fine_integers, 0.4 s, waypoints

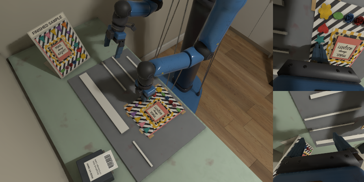R 435 -115 926, 37 0 -93, 0 100 0, 94. L 440 175 831, 0 0 -100, -1 100 0, 3. Base. Camera 768 560 1692, -32 -43 -84, -81 59 0
43494,-11456,92641,-49,27608,49,9350,44009,17476,83091,178,-31400,-65,299,0,0,0

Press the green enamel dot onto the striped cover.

43525,-11442,92619,-48,27611,49,9350,43981,17476,83325,178,-31400,-66,649,10,12,1
